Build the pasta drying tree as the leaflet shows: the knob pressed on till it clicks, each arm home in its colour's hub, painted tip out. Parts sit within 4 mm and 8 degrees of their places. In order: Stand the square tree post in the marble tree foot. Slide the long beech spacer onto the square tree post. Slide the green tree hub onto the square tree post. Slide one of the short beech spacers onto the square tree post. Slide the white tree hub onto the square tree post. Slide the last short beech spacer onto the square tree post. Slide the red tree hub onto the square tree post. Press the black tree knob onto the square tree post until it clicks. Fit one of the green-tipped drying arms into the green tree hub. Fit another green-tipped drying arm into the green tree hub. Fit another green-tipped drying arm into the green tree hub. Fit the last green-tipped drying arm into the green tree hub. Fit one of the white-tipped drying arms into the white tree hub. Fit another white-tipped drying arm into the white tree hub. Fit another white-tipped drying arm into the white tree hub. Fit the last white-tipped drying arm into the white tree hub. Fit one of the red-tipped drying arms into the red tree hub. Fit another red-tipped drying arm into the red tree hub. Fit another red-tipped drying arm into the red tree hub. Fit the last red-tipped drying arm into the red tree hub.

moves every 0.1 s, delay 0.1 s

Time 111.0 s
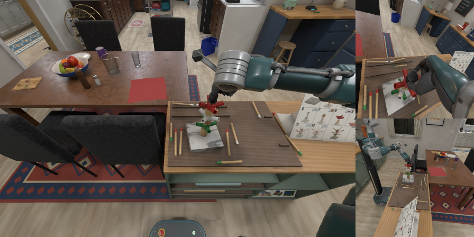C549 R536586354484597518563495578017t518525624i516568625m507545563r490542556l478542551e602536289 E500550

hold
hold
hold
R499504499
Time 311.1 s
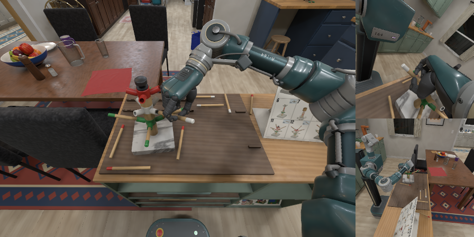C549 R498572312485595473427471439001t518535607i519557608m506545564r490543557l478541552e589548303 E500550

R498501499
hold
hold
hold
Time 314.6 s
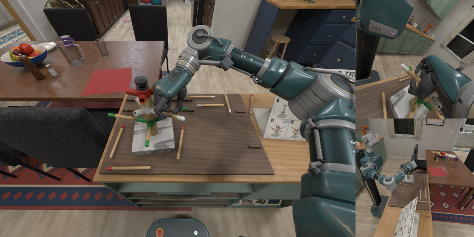C549 R492576319485594471431469435012t518528607i517565608m506544570r490542560l478540555e581551308 E500550

R510488503500501503500i500500499m500499503
R521479508499503506500m500500502r500500502l501500502
R535486519496508514500m500500501r500500502
R542501527493513522500r500500502
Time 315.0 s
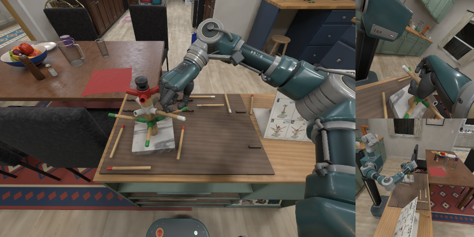C549 R497571321479593470431464437012t518528607i517566608m506544574r490540564l478540557e585550306 E500550

R544514530492518526500l500499501
R541518528492521526500r500501501
R536518525493523525500
R532518523493525523500l501500501
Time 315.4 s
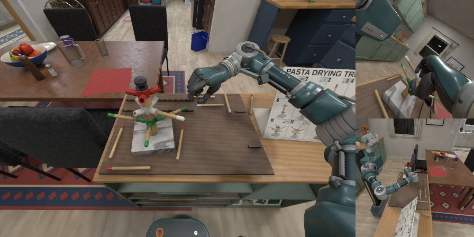C549 R513575333441575472436435459012t518528607i517566608m506544574r490540565l478539559e598562294 E500550

R529518522493527521500e524521464
R527518522492529519500
R524518522491531516500
R520518523490532513500
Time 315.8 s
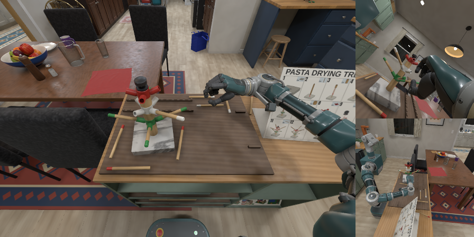C549 R524581343415552494449415490012t518528607i517566608m506544574r490541566l479539559e608572280 E500550

R515517524489533510500
R512517525487533507500
R508517526486533504500
R506517527484533500500
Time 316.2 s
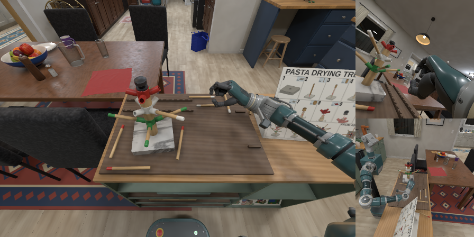C549 R531588355413542526464410525012t518528607i517566608m506544574r490541566l479539559e614577267 E500550

R502517528482532497500
R499517529479530495500
R495517531477527494500
R494516534476525493500
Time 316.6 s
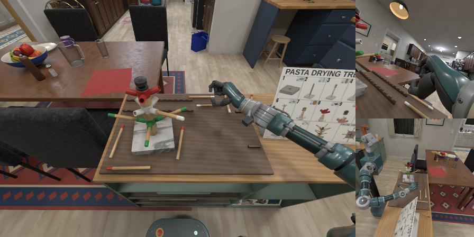C549 R533597368431556547479423560012t518528607i517566607m506544574r490541566l479539559e615579262 E500550

R493516536474522491500
R492517538472519490500e483477547
R493519541470516489500e475474554
R493523543469512489500
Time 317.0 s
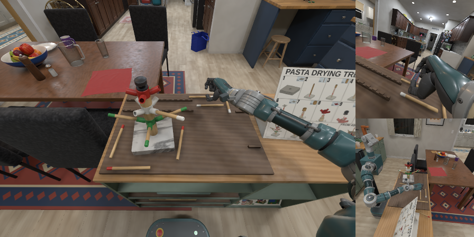C549 R532605382452579538493453588012t518528607i517566608m506544574r490541566l479539559e611575275 E500550

R493525545469508490500
R493529542471505492500
R494531529479503495500
R496530515488502497500
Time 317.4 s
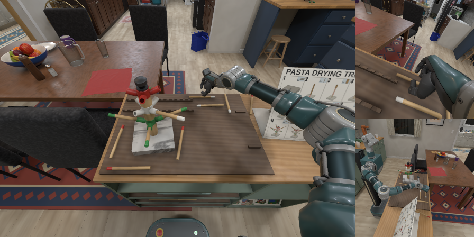C549 R531617398465594505499494600012t518528607i517566607m506544574r490541566l479539559e595567297 E500550

R499521504
hold
R499500500501500500500
hold
